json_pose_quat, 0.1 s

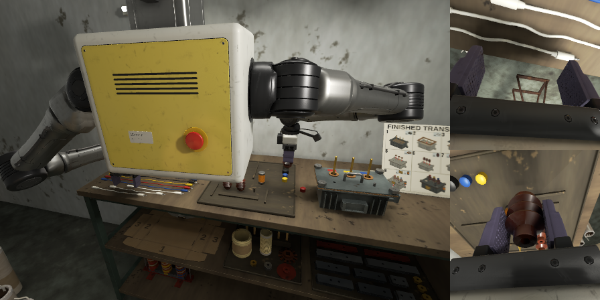R 423 -259 185, 0 0 -100, -100 3 0, 42. L 311 440 61, 0 0 -100, 0 -100 0, 94. Base. Camera -451 -207 573, 90 22 -38, 22 -97 -4
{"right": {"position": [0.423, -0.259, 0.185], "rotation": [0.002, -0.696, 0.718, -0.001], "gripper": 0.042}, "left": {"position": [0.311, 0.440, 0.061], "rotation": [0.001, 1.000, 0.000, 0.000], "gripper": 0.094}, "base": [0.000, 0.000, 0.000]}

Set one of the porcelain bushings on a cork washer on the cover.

{"right": {"position": [0.426, -0.306, 0.204], "rotation": [0.001, -0.696, 0.718, -0.002], "gripper": 0.032}, "left": {"rotation": [0.000, 1.000, 0.000, 0.000]}}
